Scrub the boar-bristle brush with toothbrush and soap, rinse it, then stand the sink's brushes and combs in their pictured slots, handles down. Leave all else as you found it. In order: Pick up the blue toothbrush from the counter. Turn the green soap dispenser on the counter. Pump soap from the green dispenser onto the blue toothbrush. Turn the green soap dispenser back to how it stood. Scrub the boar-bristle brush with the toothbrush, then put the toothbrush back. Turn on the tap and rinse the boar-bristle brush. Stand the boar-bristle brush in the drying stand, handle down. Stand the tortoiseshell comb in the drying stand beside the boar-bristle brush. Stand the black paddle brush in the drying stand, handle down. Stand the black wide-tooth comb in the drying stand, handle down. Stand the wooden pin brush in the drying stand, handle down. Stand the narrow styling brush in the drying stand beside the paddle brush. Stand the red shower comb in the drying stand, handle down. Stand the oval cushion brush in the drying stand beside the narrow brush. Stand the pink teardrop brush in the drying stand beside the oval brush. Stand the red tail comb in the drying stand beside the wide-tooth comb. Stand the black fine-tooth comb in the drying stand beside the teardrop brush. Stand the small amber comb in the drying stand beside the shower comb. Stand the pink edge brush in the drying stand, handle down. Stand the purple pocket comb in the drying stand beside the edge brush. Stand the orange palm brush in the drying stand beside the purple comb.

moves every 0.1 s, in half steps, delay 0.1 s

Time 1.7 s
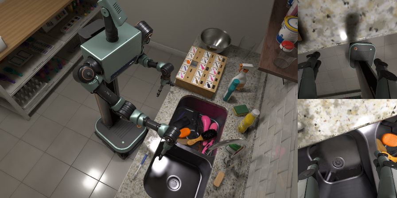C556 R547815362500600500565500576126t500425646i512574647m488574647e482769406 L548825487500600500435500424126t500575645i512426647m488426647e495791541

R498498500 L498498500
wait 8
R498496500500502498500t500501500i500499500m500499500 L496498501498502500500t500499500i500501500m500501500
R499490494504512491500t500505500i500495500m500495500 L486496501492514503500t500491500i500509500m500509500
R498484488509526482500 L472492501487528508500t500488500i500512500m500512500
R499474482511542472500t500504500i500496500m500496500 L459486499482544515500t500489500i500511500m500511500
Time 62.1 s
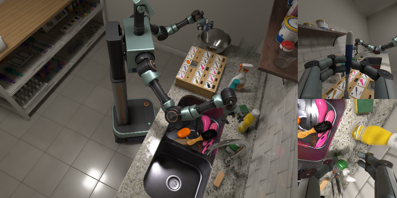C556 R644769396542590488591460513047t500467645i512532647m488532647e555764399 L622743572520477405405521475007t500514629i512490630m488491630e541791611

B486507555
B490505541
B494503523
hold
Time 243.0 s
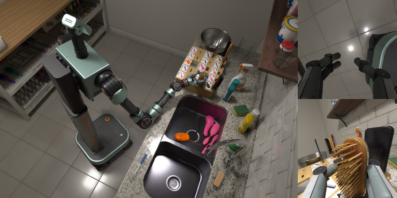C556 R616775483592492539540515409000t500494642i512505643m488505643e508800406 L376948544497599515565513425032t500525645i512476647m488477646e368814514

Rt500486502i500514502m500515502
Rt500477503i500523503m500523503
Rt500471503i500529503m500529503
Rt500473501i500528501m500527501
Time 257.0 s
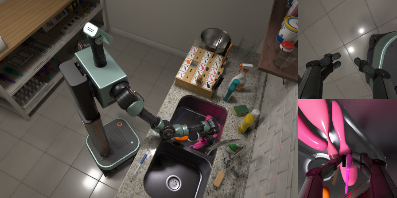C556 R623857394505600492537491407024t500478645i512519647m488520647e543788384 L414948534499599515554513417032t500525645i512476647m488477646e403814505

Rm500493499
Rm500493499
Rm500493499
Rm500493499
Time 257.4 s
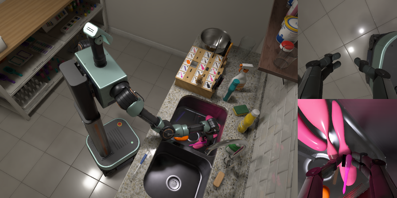C556 R623857394505600493537491408023t500478645i512519647m488518647e543788384 L414948534499599515554513417032t500525645i512476647m488477646e403814505

Rm500493499
Rm500493499
Rm500492499
hold
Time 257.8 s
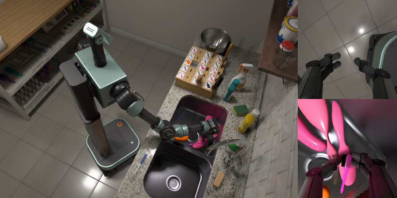C556 R623857394505600492537491408022t500478645i512519647m488517648e543788384 L414948534499599515554513417032t500525645i512476647m488477646e403814505

Rm500492499
Rm500492499
Rm500491499
Rm500496498
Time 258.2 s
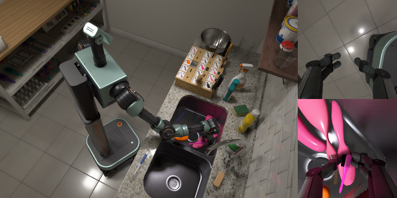C556 R623857394505600492537491408022t500478645i512519647m488515648e543788384 L414948534499599515554513417032t500525645i512476647m488477646e403814505

Rt500505499i500496499m500493497
Rt500506499m500492497
Ri500496499
Rt500505498
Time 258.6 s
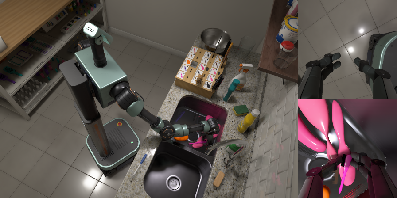C556 R623857394505600493537491408019t500478645i512517646m488514647e543788384 L414948534499599515554513417032t500525645i512476647m488477646e403814505

hold
hold
hold
hold
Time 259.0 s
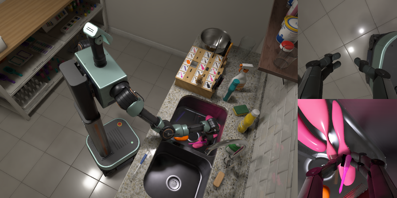C556 R623857394505600493537491408019t500478645i512516646m488514647e543788384 L414948534499599515554513417032t500525645i512476647m488477646e403814505

hold
hold
hold
hold
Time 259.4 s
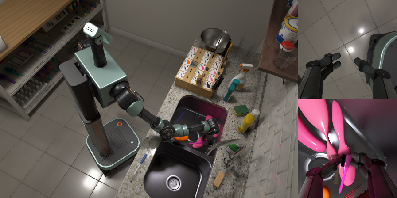C556 R623857394505600493537491407019t500478645i512516646m488514647e543788384 L414948534499599515554513417032t500525645i512476647m488477646e403814505

hold
hold
hold
hold
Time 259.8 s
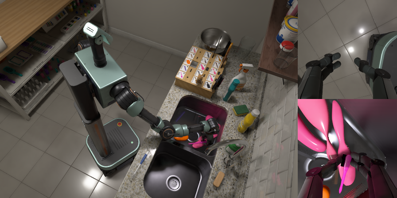C556 R623857394505600493537491407019t500478645i512516646m488514647e543788384 L414948534499599515554513417032t500525645i512476647m488477646e403814505

hold
hold
hold
hold
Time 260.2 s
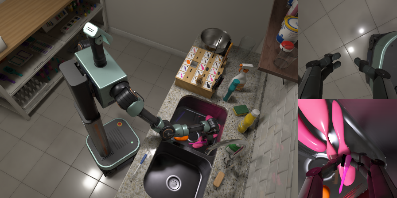C556 R623857394505600493537491407019t500478645i512516646m488514647e543788384 L414948534499599515554513417032t500525645i512476647m488477646e403814505

hold
hold
hold
hold
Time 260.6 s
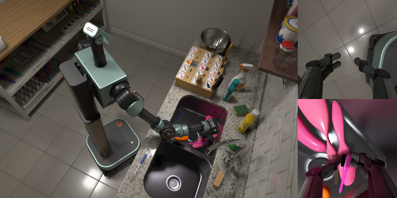C556 R623857394505600493537491408019t500478645i512516646m488514647e543788384 L414948534499599515554513417032t500525645i512476647m488477646e403814505

hold
hold
R496490501
R496472499
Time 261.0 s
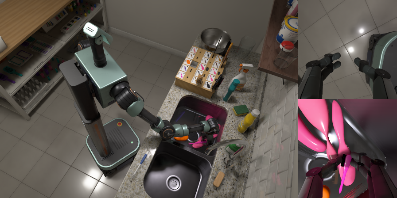C556 R623857394505600493537491407019t500479645i512516646m488513647e543788384 L414948534499599515554513417032t500525645i512476647m488477646e403814505

R498448498498500498500
R495428497493498495500t500506498i500497499m500493497
R487412496479496487500t500505499i500497499m500495498
R480410493468492479500t500499502i500499501m500499501
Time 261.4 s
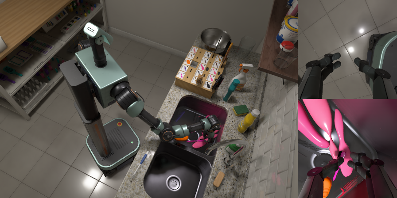C556 R622846394507599489538487408009t500484643i512514645m488507645e542788380 L414948534499599515554513417032t500525645i512476647m488477646e403814505

R483438497474494482500t500500502i500498501m500499501
R491474497t500501502i500498501m500499502
Rt500503501i500496501
Rt500504500i500496500
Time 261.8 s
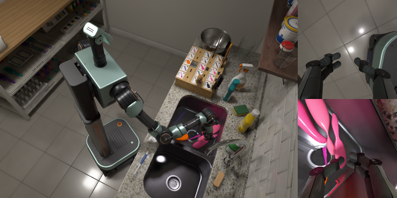C556 R620836393517595476538471412007t500484645i512512646m488505646e538789375 L414948534499599515554513417032t500525645i512476647m488477646e403814505

Rt500505500i500495500m500499500
Rt500505500i500494500
Rt500505500
Rt500505500
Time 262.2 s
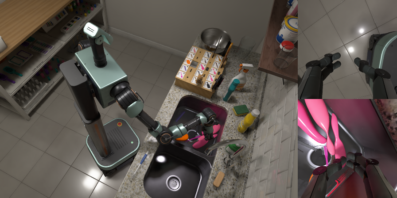C556 R620836393517596476538471412000t500490646i512506647m488504647e538789375 L414948534499599515554513417032t500525645i512476647m488477646e403814505

Rt500503499i500497499m500497499
Rt500507496i500493497m500494497
Rt500510495i500491496m500491496
Rt500508496i500493497m500493497
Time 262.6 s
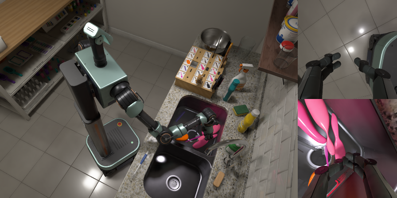C556 R620836393516596476538471412000t500494644i512503646m488503646e538789375 L414948534499599515554513417032t500525645i512476647m488477646e403814505

R498498500498490500500t500502499i500499499m500499499
R496502499497474505500t500486502i500516502m500517502
R495506497495454507500t500470502i500533501m500533501
R495508497496438509500t500466501i500529501m500529501
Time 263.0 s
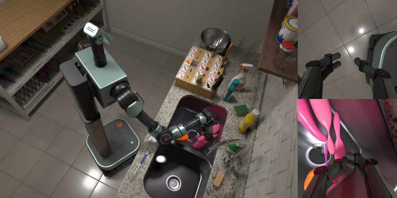C556 R620836392517596476549471418004t500488645i512509647m488510647e538789375 L414948534499599515554513417032t500525645i512476647m488477646e403814505

R493510497494428511500i500525499m500525499
R493510497492426512500
R493510495492426510500
R493510497492426510500
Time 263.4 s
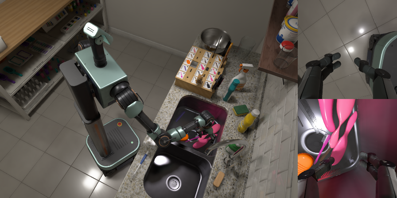C556 R620839392521596481584473454062t500459646i512538647m488539647e536788370 L414948534499599515554513417032t500525645i512476647m488477646e403814505

R491510497492426510500
R491510497491426508500
R493510495493426507500
R493510495493426507500
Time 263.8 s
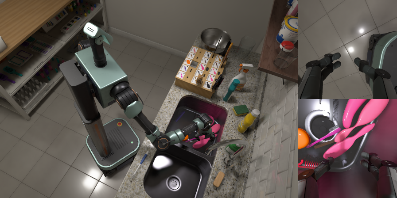C556 R618842391523596487597477504064t500458646i512540646m488540646e533787366 L414948534499599515554513417032t500525645i512476647m488477646e403814505

R491508497491426508500
R489508498491428506500
R491508497491426506500
R491510496491426504500
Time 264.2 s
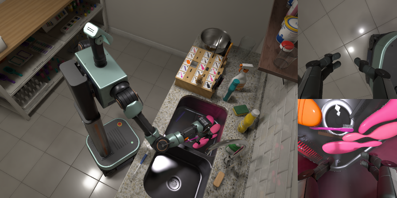C556 R617844391523597493586483548065t500458646i512540646m488541646e532785361 L414948534499599515554513417032t500525645i512476647m488477646e403814505

R489510496492424503500
R489508496492426503500
R489508496492426501500
R489510496492428501500
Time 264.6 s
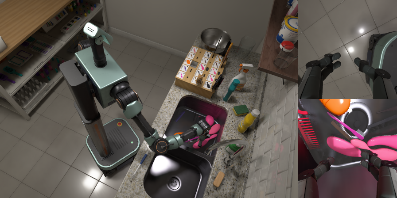C556 R615846390522598500544490589065t500458646i512540646m488541646e530783358 L414948534499599515554513417032t500525645i512476647m488477646e403814505

R489508496492428501500
R489508496492428501500
R487508496494428499500
R487508494493428497500
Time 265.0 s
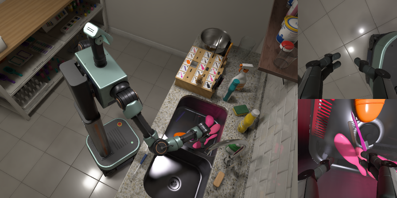C556 R614848390520598505501495600065t500458646i512540646m488541646e529782355 L414948534499599515554513417032t500525645i512476647m488477646e403814505

R489508496495436497500
R491506497496448499500
R494502499498466498500
hold
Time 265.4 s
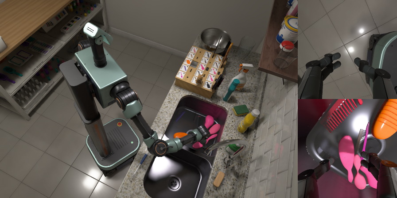C556 R612851389518598510455499589065t500458646i512540646m488541646e529780353 L414948534499599515554514417032t500525645i512476647m488477646e403814505

R496498499
R496498501500500500500
hold
hold
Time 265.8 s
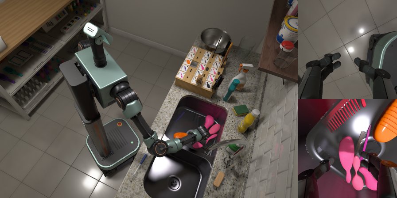C556 R611851389518598511452499588065t500458646i512540646m488541646e528780353 L414948534499599515554514417032t500525645i512476647m488477646e403814505

R499512492498498500500t500501500i500499500m500499500
R497528484496496501500t500506500i500496500m500496500
R498546488t500502500i500498500m500498500
R497552496t500507499i500495500m500495500
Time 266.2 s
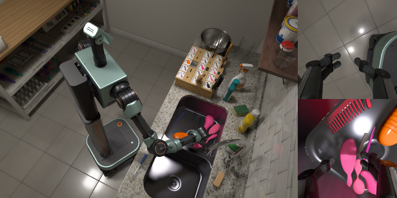C556 R611855387517598509450500587060t500461646i512538646m488539646e528781354 L414948534499599515554513417032t500525645i512476647m488477646e403814505

R498544500t500499500i500501500m500501500
R498528500i500501500m500501500
hold
R498500500
